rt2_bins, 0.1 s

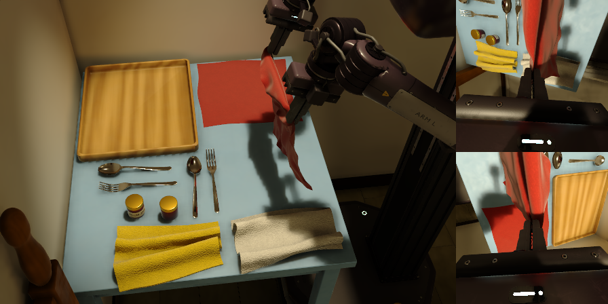R 319 -158 285, 33 1 -94, 94 0 33, 2. L 321 75 285, 33 0 -94, -94 0 -33, 2. Base. Camera 548 810 1039, -8 -65 -75, -99 12 0

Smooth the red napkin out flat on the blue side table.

0 128 128 128 128 128 128 249 128 128 128 128 127 128 248 128 128 128
